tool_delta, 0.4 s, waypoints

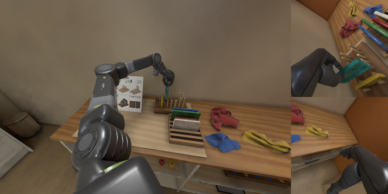R 529 301 1, 0 100 0, 86 0 51, 96, tips 15 -12 123, 21 106 124, 4 106 125, -13 107 122, -28 104 102. L 162 363 642, 6 97 25, -99 2 14, 2, tips 15 -34 124, 16 -58 125, 7 -45 63, -10 -42 56, -22 -42 51. Base. Head 60 36. Camera 613, -1 59 80, 100 2 0

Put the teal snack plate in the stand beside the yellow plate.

R500500500500500500500 L502501512500500500498t501485495i503514495m500500500r500501501l500500500 B500500500
